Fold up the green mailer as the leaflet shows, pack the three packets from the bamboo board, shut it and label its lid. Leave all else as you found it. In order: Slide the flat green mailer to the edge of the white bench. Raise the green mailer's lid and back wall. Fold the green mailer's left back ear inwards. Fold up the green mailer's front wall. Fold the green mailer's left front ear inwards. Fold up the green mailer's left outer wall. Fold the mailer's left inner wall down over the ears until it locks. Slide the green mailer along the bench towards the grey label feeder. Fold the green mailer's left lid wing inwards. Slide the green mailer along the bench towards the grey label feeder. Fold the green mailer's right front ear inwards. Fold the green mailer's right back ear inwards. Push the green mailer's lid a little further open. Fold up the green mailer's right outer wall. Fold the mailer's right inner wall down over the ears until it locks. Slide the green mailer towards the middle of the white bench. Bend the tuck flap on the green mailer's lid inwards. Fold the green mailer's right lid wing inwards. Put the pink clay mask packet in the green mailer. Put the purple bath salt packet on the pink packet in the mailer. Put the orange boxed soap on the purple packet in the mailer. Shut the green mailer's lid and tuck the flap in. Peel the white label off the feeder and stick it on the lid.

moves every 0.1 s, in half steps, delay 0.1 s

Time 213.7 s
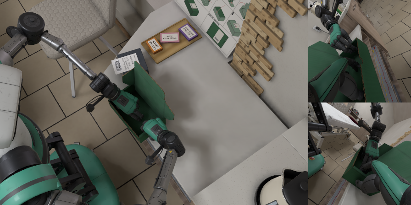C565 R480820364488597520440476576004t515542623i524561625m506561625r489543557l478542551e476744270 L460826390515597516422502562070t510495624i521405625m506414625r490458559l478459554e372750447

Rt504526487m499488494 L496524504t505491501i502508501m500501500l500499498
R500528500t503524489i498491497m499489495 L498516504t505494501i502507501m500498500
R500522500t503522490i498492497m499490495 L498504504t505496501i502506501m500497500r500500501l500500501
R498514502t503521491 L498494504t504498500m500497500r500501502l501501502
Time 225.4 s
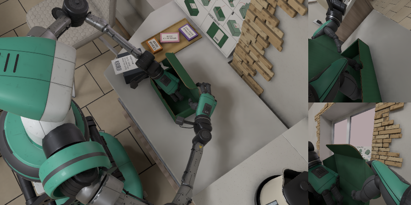C565 R528801398476563574555446564055t515511624i525579625m506582625r490540566l479539560e495763274 L502825410516598514427503568061t515492625i523422625m506411625r490460566l479461559e412748465

Lt501502500i501479499
Li502479498
Lt501502500i501489498
Rr501500500 Lt501502500i501497499
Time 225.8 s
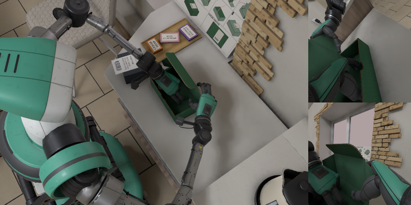C565 R529801398476563574556446564056t515511624i524582625m506582625r489540566l479539560e495763274 L503826410515598515426500568074t515494624i524400624m506411625r490460566l479461559e413748464

R502502502 Li501501500
R513500488 Li501504501
R523496471 Lt501502500i500506501
R528496463 Li500508502
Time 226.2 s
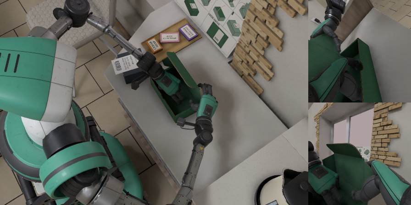C565 R530801396476563574556446564056t515511624i524582625m506582625r490540566l479539560e495763273 L503826410515598516426500567075t515495624i524399624m506411625r490460566l479461559e414748464

R529498458 Li500510502
R536500448 Lt501502501i500512502
R547502432 Li500513502
R553506419 Li500515502
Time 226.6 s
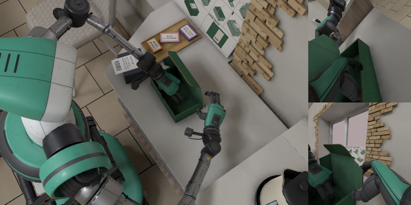C565 R537800385477563574556446563056t515511624i524582625m506582625r490540566l479539560e494760268 L503826410515598515426501568075t515496624i524402624m506411625r490460566l479461559e413748464

R555512415 Li500515501
R538510441 Lt501500500i500516501
Li500516501
Li500515501
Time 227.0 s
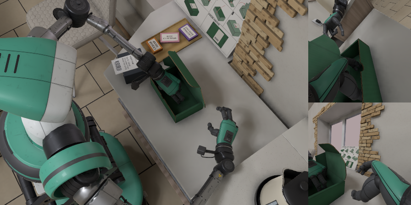C565 R546801370476563574555446563056t515511624i524582625m506582625r490540566l479539560e492758263 L503825410516598515426502568072t515496625i523407625m506411625r490460566l479461559e413748464

R502504502 Li500514500
Li500514500
R498502504490504501500 Lt501500500
R497502506482508502500 Li501513500
R493496509480510500500e501474488
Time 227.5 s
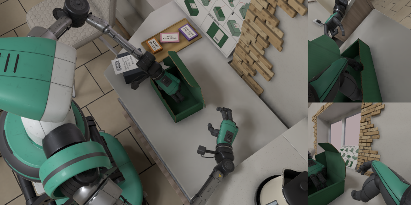C565 R546801370477565573556448564056t515511624i524582625m506582625r490540566l479539560e492756263 L503825410516598514426502568071t515497624i523411625m506411625r490460566l479461559e413748464

R491498509480510500500 Lt501498500
R493496509480510500500 Li500512501
R493498509478510501500
R493498509478512503500 Lt500498501
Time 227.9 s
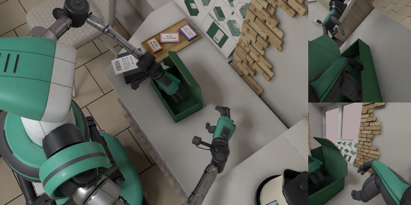C565 R544801371482575564561458567056t515511624i524582625m506582625r490540566l479539560e493750261 L503825410516598514426503567071t516497624i524411625m506411625r490460566l479461559e413748464

R491498509480512502500
R481498528482510502500 Lt500497501i500511500
R469500550487506506500
R478502539491504505500 Lt500497500
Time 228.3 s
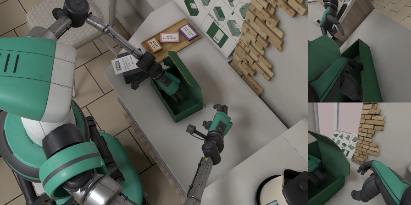C565 R541800375485582555568468566056t515511624i524582625m506582625r490540566l479539560e498734265 L503825410516598514426503567071t515497625i524412626m506411625r490460566l479461559e413748464

R492506515
R481510494502498502500
R458514483506494503500
R444516484511492505500 Lt500497500
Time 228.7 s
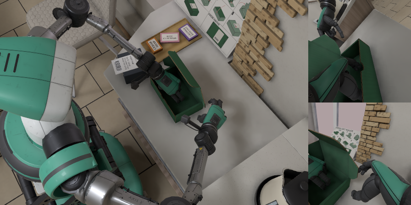C565 R537801379484584552569472566056t515511624i524582625m506582625r490540566l479539560e501727270 L503825410516598514426503567070t515496625i524411626m506411625r490460566l479461559e413748464

R441512495515488506500 Li501510500
R443510513519488504500 Lt500496500
R447504530520488502500e476582485
R455498549522488497500
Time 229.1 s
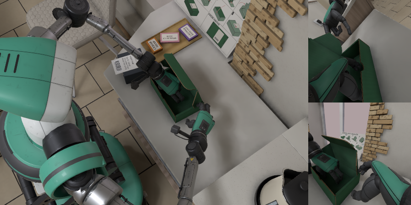C565 R524804377478577559565467568058t515511624i523584625m506582625r490540566l479539560e495741260 L503825410516598514426503567071t515497624i524411625m506411625r490460566l479461559e413748464

R469490562523488493500i502498501
R489490562521494492500 Lt500496500
R507492558519500492500 Lt500496500
R522496552515502494500i500501500
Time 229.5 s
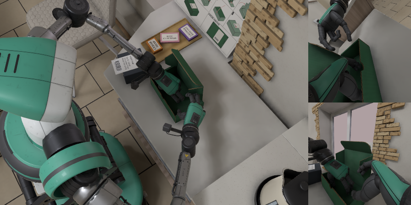C565 R517802389476569569559454567055t515511624i524581626m506581625r490540566l479539560e492758263 L503825410516598514426503567071t515496624i524411625m506411625r490460566l479461559e413748464

R533500544512502497500 Lt500495500
R526500531m501502500
Rm501503500 Li500510501
R504502504 Lt499495501
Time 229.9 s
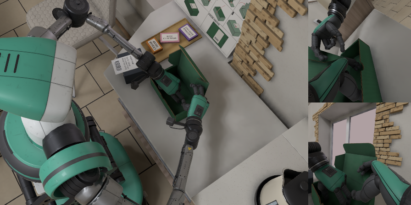C565 R522801397479563575558446562055t515511624i524582626m506580625r490540566l479539560e491768270 L503825410516598514426503567071t515496624i524411625m506411625r490460566l479461559e413748464

Rm500504500
hold
Li501510500
hold
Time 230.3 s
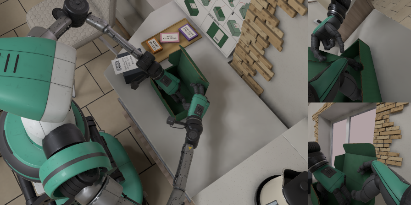C565 R522801398479563575558446562056t515511624i524582626m507582625r490540566l479539560e491768271 L503825410516598514426503567070t515496625i523411626m506411625r490460566l479461559e413748464

R490500499492500501500
R475502491480500502500
R468504486474500503500m499502501 Lt500495500
R470506481474500503500m499501501
